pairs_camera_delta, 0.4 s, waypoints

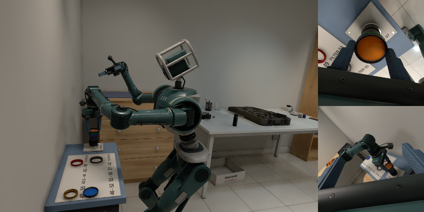R -327 -218 1359, -26 34 -90, -90 25 35, 110. L -359 127 1166, -7 97 23, 68 -12 72, 58. Base. Camera 524, 7 -97 -23

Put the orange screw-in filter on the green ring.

R: position x=+0 y=+0 z=+0 | L: position x=+0 y=+1 z=+0 rotation rx=+0.0 ry=-3.5 rz=-0.9 grip=+15 | base forward=+0 left=+0 turn_left=+0.0
